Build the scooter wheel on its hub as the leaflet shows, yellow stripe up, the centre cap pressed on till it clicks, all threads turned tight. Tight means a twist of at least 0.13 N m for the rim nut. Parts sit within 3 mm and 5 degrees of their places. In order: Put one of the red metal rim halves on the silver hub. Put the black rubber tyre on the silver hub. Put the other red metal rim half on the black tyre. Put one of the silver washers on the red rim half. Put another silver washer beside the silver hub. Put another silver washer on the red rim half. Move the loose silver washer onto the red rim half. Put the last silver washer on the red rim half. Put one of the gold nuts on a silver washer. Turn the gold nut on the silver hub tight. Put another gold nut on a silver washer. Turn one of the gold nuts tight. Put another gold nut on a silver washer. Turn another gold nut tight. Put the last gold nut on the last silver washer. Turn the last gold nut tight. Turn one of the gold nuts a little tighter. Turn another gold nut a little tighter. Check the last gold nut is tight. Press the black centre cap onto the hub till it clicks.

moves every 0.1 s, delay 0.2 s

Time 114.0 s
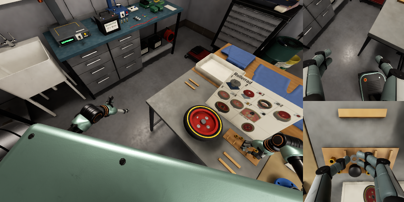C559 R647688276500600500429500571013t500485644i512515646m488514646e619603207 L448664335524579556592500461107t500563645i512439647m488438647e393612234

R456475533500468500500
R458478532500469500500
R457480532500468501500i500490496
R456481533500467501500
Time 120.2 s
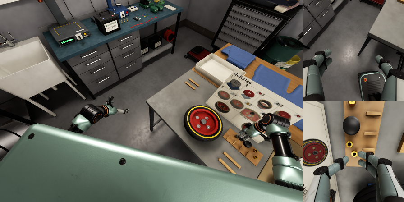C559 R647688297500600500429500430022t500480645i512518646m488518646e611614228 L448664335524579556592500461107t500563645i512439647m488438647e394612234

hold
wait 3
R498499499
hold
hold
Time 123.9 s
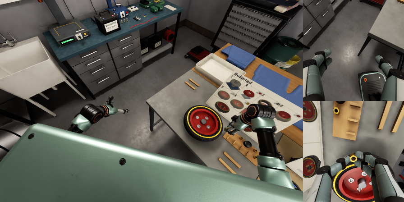C559 R617671304500600500442500418008t500485645i512512646m488507646e601621226 L448664335524579556592500461107t500563645i512439647m488438647e394612234

R443502511500492501500
R452507509500494500500t500507497
R465510506500495500500
R478512503
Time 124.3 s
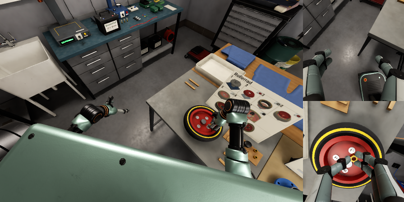C559 R591670309500600500454500411007t500485645i512511646m488507646e576630233 L448664335524579556592500461107t500563645i512439647m488438647e394612234

R489511501
R496507500
hold
R500501499
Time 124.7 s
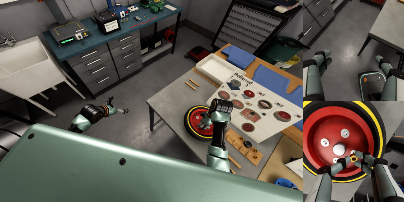C559 R581675311500600500458500409007t500486645i512511646m488507646e563631235 L448664335524579556592500461107t500563645i512439647m488438647e394612234

hold
hold
hold
hold
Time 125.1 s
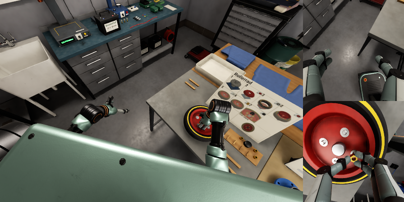C559 R580676311500600500458500409007t500486645i512511646m488507646e563631235 L448664335524579556592500461107t500563645i512439647m488438647e394612234

hold
R502499499
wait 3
R499501497
R498503496
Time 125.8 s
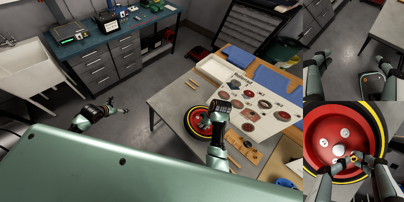C559 R580676311500600500458500409007t500486645i512511646m488507646e563631235 L448664335524579556592500461107t500563645i512439647m488438647e394612234

R498504497
R499504498
R500503499
R500502499
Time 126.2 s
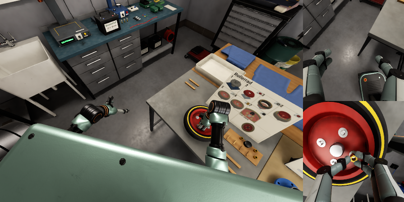C559 R580678310500600500458500409007t500486645i512511646m488507646e562631234 L448664335524579556592500461107t500563645i512439647m488438647e394612234

R500502499
R500501499500501500500t500509496
R501501500500504500500
R503501501500510500500t500510496i500493497m500494497
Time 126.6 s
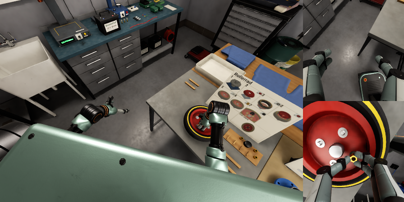C559 R580679310500600500458500409007t500485645i512511646m488507646e562631234 L448664335524579556592500461107t500563645i512439647m488438647e394612234

R503501500500528500500t500511496i500492497m500493497
R503501500500546500500i500491496m500491496
R503501499500553500500
R503500498500554499500
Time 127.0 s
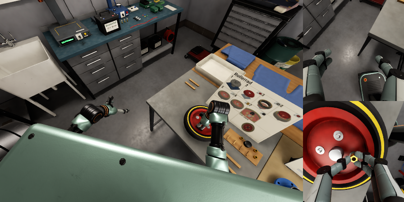C559 R580679311500600500432500427006t500486645i512511646m488507646e563631235 L448664335524579556592500461107t500563645i512439647m488438647e394612234

R503500498500554499500
R502501497500556500500
R502501497500556500500
R502501496500554500500
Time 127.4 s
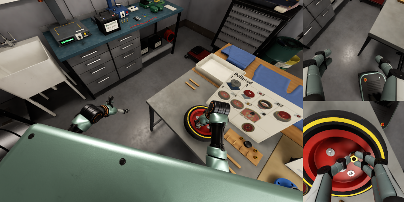C559 R581679311500600500400500500006t500486645i512511646m488507646e563631234 L448664335524579556592500461107t500563645i512439647m488438647e394612234

R501500496500554500500
R500501496499554500500
R500501496499555500500
R499500496500555500500
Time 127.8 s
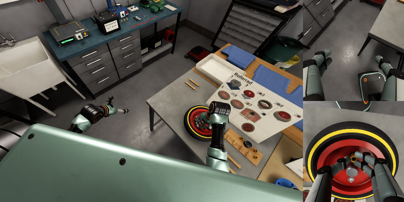C559 R580679310500600500432499573006t500486645i512511646m488507646e563631233 L448664335524579556592500461107t500563645i512439647m488438647e394612234

R499501497500554500500
R498501497499555500500
R498500497499554500500
R498501498500555500500
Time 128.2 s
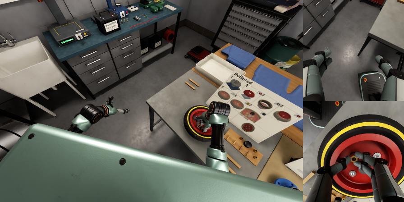C559 R580679310500600500507500600006t500486645i512511646m488507646e563632233 L448664335524579556592500461107t500563645i512439647m488438647e394612234

R498501499500555500500
R498500499500556501500
R498500500500556501500
R498501500500555500500
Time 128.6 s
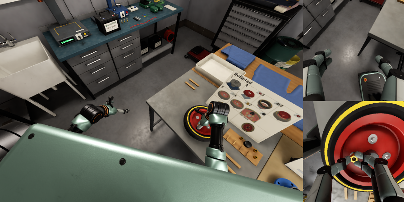C559 R580679310500600500579500562006t500486645i512511646m488507646e562631233 L448664335524579556592500461107t500563645i512439647m488438647e394612234

R498500501500555500500
R499500501500554500500
R499501501500555500500
R500500501500554500500t500511495i500491497
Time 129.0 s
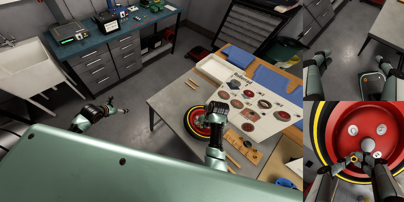C559 R580679311500600500599500484006t500486645i512511646m488507646e562631234 L448664335524579556592500461107t500563645i512439647m488438647e394612234

R500500502501555500500
R501501502501552500500
R501500501501531500500
R501500501500512500500
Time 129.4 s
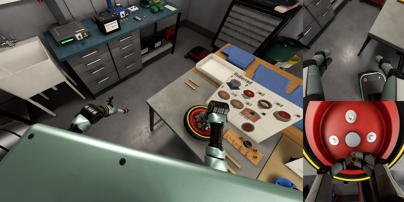C559 R580679311500600500556500417006t500487645i512511646m488507646e562631235 L448664335524579556592500461107t500563645i512439647m488438647e394612234

hold
hold
R501500501501499500500t500508497i500493498m500493497
R501500501501498500500t500503499i500497499m500498499
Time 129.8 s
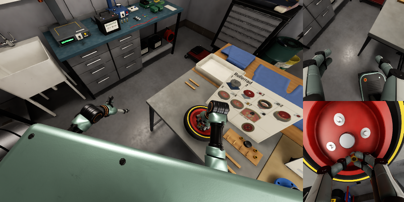C559 R580679311500600499539499408006t500487645i512511646m488507646e562631235 L448664335524579556592500461107t500563645i512439647m488438647e394612234

R501500501501497500500t500499500i500501500m500501500
R500499501500492500500t500498500i500502500m500502500
R500496500500472500500t500497500i500502500m500502500
R500494499500453500500
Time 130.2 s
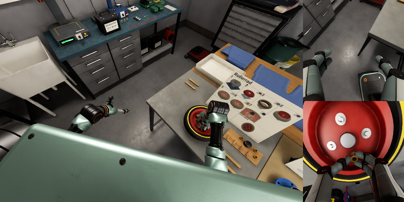C559 R580679311500600500542500409009t500486645i512513647m488509646e562631235 L448664335524579556592500461107t500563645i512439647m488438647e394612234

R501493499501444500500t500501500i500500499
R501493499501442500500
R501495498500443500500i500499499
R501499498500443500500m500500499
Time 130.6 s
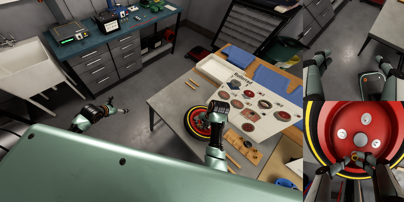C559 R579677311500600500591500458012t500484645i512515646m488511647e562631234 L448664335524579556592500461107t500563645i512439647m488438647e394612234

R501500498500442500500t500499500i500501500m500504500
R501499497500443500500m500505500
R501499497500444500500t500498501
R501499497500443500500
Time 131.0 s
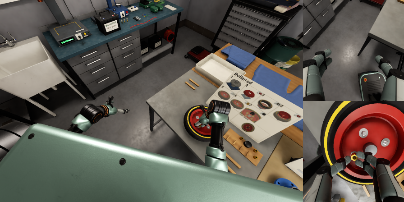C559 R579676310500600500590500543012t500485645i512515646m488513646e562631234 L448664335524579556592500461107t500563645i512439647m488438647e394612234

R501499498500443500500
R502500499500443500500
R502500499500443500500i500500501
R502499499500443500500
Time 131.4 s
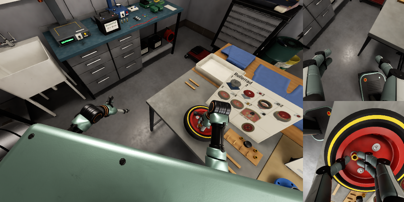C559 R580676310500600500525500597015t500483646i512516646m488516646e562631233 L448664335524579556592500461107t500563645i512439647m488438647e394612234

R501499499500443500500
R501499500500442500500
R501499500500442500500
R501499500500442500500
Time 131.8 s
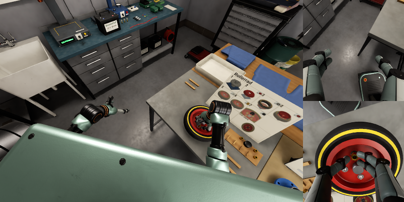C559 R580676310500600500443500582016t500483646i512516647m488516646e563631233 L448664335524579556592500461107t500563645i512439647m488438647e394612234

R501499500500444500500
R501500500500443500500
R501501500500443500500
R500503500500443500500
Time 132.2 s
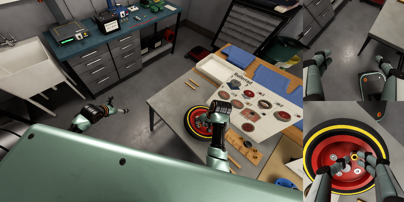C559 R581676310500600500400500508016t500483646i512516647m488516646e563631234 L448664335524579556592500461107t500563645i512439647m488438647e394612234

R499505500500443500500
R499506500500447500500
R500504500500466500500
Rt500499500
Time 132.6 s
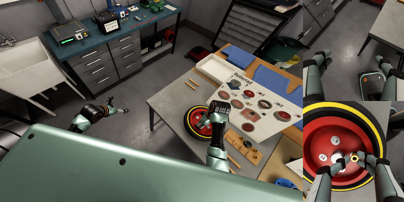C559 R581678311500600500429500430016t500483646i512516647m488516646e563631234 L448664335524579556592500461107t500563645i512439647m488438647e394612234

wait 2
Rt500505500i500494499m500496500
R500499499500501500500
R500499499500503500500t500505500i500499499m500496500
R500499499500509500500t500501499i500498499m500499500
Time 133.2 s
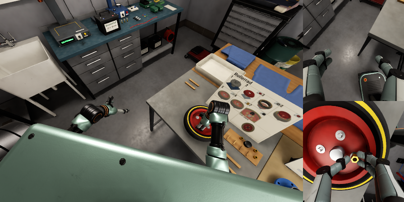C559 R581679311500600500444500417014t500484645i512515647m488515646e563631234 L448664335524579556592500461107t500563645i512439647m488438647e394612234

R501500498500527500500t500505498i500495498m500497499
R501500498500546500500t500509496i500491497m500494497
R501499497500555500500t500508497i500493498m500495498
R501499497500558500500i500493498m500495498
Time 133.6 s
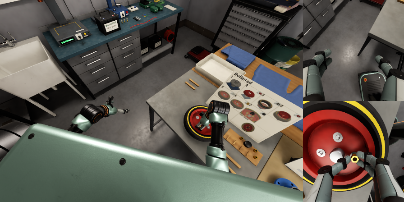C559 R581679311500600500428500431011t500486646i512514647m488514647e563631234 L448664335524579556592500461107t500563645i512439647m488438647e394612234

R501499497500558500500t500509496i500492497m500495498
R500499497500557500500t500510496m500494498
R500499497500558500500i500491497
R499499498500558500500t500511495m500493497
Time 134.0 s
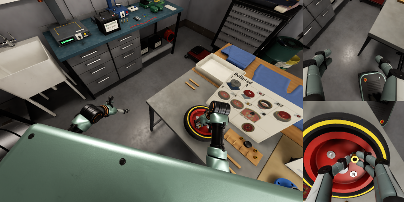C559 R581679310500600500402500519010t500487645i512514647m488513646e563631233 L448664335524579556592500461107t500563645i512439647m488438647e394612234

R499499498500558500500
R499499498500558500500
R498499499500557500500
R498499499500557499500
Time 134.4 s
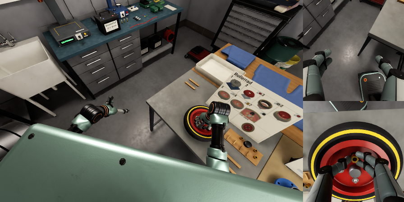C559 R580679310500600500443500582009t500487645i512514647m488513646e563631233 L448664335524579556592500461107t500563645i512439647m488438647e394612234

R498499499500558500500
R499499500500557500500
R499499500500556500500
R499499500501557500500
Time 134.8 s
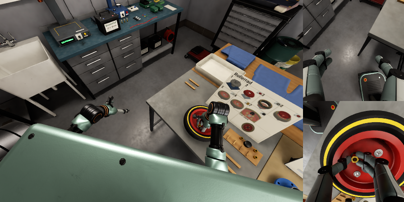C559 R580679310500600500527500596009t500487645i512514647m488513646e562632233 L448664335524579556592500461107t500563645i512439647m488438647e394612234

R499499500501558500500
R500499501500558500500
R500499501500557500500
R500499501500558500500
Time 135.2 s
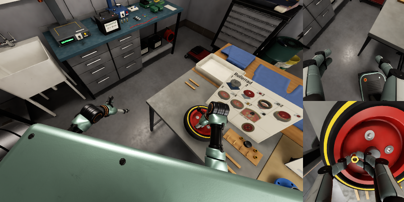C559 R579679310500600500591500542009t500487645i512514647m488513646e562632233 L448664335524579556592500461107t500563645i512439647m488438647e394612234

R501499501500558500500
R501499500500558500500
R502499500500558500500
R502499500500554500500
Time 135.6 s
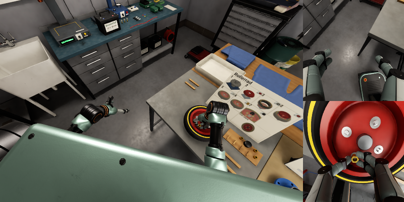C559 R579679311500600500591500458009t500487645i512513647m488513646e562631234 L448664335524579556592500461107t500563645i512439647m488438647e394612234

R501499499500532500500
R501499499500512500500
Rt500508496i500492497m500495498
Rt500507498i500494498m500496499
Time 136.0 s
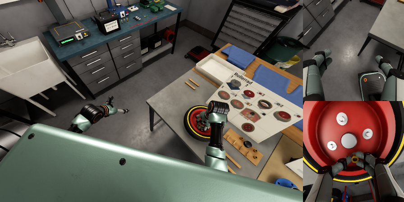C559 R580679311500600500541500409009t500487645i512514647m488513646e562631234 L448664335524579556592500461107t500563645i512439647m488438647e394612234

Rt500505498i500495498m500497499
R500499499500499500500t500502500i500498500m500499500
R500499499500498500500t500499500i500501500m500501500
R500499499500497500500t500498500i500502500m500502500
R500499499501492500500
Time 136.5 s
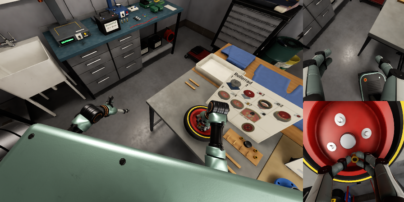C559 R580679311500600500539500408010t500486646i512514647m488513646e562631235 L448664335524579556592500461107t500563645i512439647m488438647e394612234

R500496498501474500500
R500493498500455500500
R499493498500446500500
R499495497500444500500
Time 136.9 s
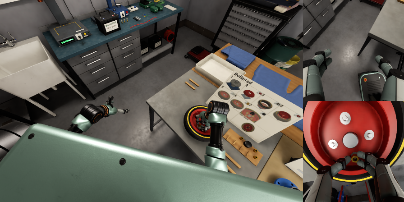C559 R580679311500600500556500417014t500485646i512516647m488515646e562631234 L448664335524579556592500461107t500563645i512439647m488438647e394612234

R500497497500445500500
R500498497500446500500t500499500
R501499497500446500500
R501500498500445500500t500499500m500501500
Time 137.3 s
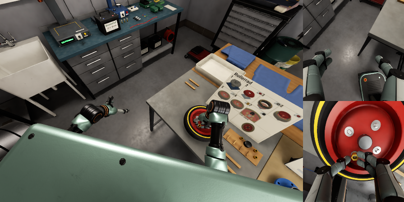C559 R579677311500600500599500486014t500485646i512516647m488515646e562631234 L448664335524579556592500461107t500563645i512439647m488438647e394612234

R501500498500445500500t500499500
R501499498500446500500
R501499498500446500500
R502499498500445500500
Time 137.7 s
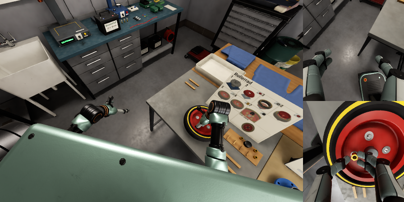C559 R579677310500600500577500564016t500483646i512516647m488516646e562631233 L448664335524579556592500461107t500563645i512439647m488438647e394612234

R502499498500444500500
R502499499500445500500
R501500499500446500500
R501500500500446500500
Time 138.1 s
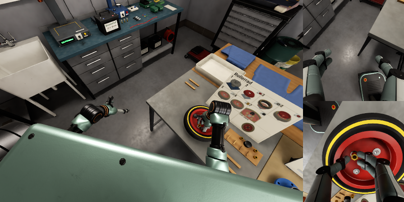C559 R580677310500600500503500600016t500483646i512516647m488516646e563631233 L448664335524579556592500461107t500563645i512439647m488438647e394612234

R501499500500445500500
R501499500500446500500
R501499500500446500500
R501499500500445500500
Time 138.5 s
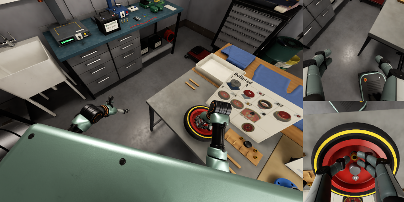C559 R581677310500600500428500569016t500483646i512516647m488516646e563631233 L448664335524579556592500461107t500563645i512439647m488438647e394612234

R501499500500445500500
R500500500500444500500
R500501500500445500500
R500503500500445500500
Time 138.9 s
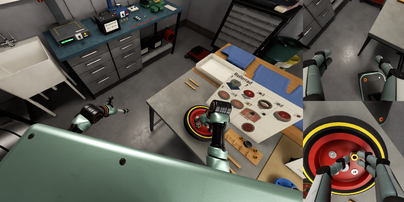C559 R581677310500600500400500493016t500483646i512516647m488516646e563631234 L448664335524579556592500461107t500563645i512439647m488438647e394612234

R499505500500446500500
R499506500500449500500
R499504500500469500500
R500501499501489500500
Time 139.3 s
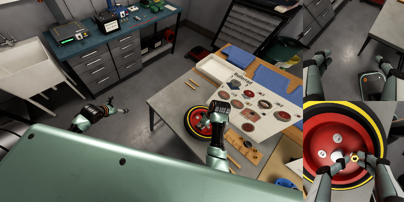C559 R581678311500600500439500421016t500483646i512516647m488516646e563631234 L448664335524579556592500461107t500563645i512439647m488438647e394612234

hold
Rm500501501
Rt500504500i500495500m500497501
R500500499500501500500t500505500i500494500m500496501
